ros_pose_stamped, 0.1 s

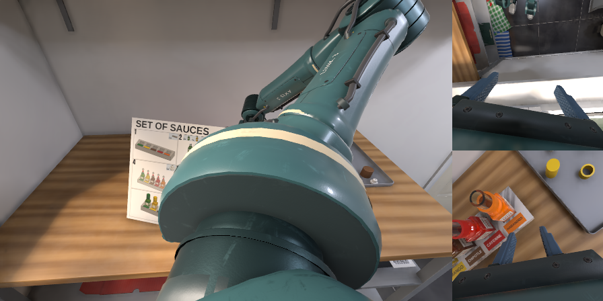R 97 -683 971, -3 -42 -91, -99 15 -4, 47. L 459 189 1254, 0 0 -100, 0 100 0, 110. Base. Head -76 36. Camera 51 -85 1398, 20 -78 -59, -97 -25 0
right_pose: {position: {x: 0.0970, y: -0.6833, z: 0.9709}, orientation: {x: 0.634, y: -0.743, z: 0.152, w: 0.149}}
right_gripper: {position: 0.0466}
left_pose: {position: {x: 0.4589, y: 0.1889, z: 1.2541}, orientation: {x: -0.001, y: -1.000, z: 0.002, w: 0.000}}
left_gripper: {position: 0.1100}
base: {forward: 0.0000, left: 0.0000, turn_left: 0.000}
head: {pan: -1.322, tilt: 0.633}

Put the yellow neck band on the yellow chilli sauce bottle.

right_pose: {position: {x: 0.0452, y: -0.7063, z: 0.9549}, orientation: {x: 0.597, y: -0.776, z: 0.133, w: 0.151}}
left_pose: {position: {x: 0.4590, y: 0.1887, z: 1.2540}, orientation: {x: -0.001, y: -1.000, z: 0.002, w: 0.000}}
base: {forward: -0.0001, left: 0.0000, turn_left: 0.000}
